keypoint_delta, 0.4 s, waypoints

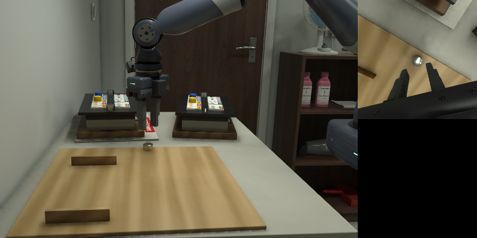R -72 229 905, 0 100 0, 58 0 81, 37. Base. Camera 308, 1 23 97, 100 -2 0

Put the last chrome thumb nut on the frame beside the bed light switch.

R499554501 B500500500
